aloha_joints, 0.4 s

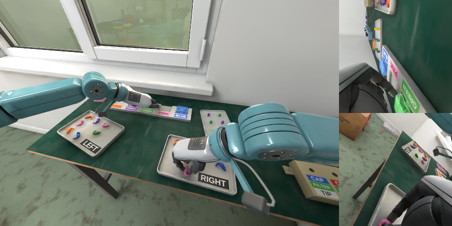R joints 110 31 -82 130 78 -63 22, 431 9 20, 0 0 -100, 18 98 0, 0, tips 16 35 124, 16 55 125, 7 43 72. L joints 104 62 -82 109 86 -36 -59, 667 203 25, 69 -1 -72, 0 100 -1, 39, tips 15 -9 124, 15 -84 125, 7 -44 71. Torso joints 47. Base. Camera 284 19 356, 72 17 -67, 23 -97 0
[1.821, 1.082, -1.425, 1.911, 1.501, -0.625, -1.022, 0.41, 0.015, -0.009, 0.124, 0.015, -0.084, 0.125, 0.007, -0.044, 0.071, 1.913, 0.549, -1.423, 2.276, 1.353, -1.092, 0.377, 0.00, 0.016, 0.035, 0.124, 0.016, 0.055, 0.125, 0.007, 0.043, 0.072, 0.047, 0.000, 0.000, 0.000]

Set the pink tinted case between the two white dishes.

[1.866, 1.086, -1.411, 1.932, 1.455, -0.676, -0.909, 0.42, 0.015, -0.009, 0.124, 0.015, -0.085, 0.125, 0.007, -0.043, 0.074, 1.972, 0.547, -1.398, 2.269, 1.426, -1.103, 0.378, 0.00, 0.016, 0.042, 0.122, 0.017, 0.050, 0.124, 0.007, 0.043, 0.069, 0.046, 0.000, 0.000, 0.000]
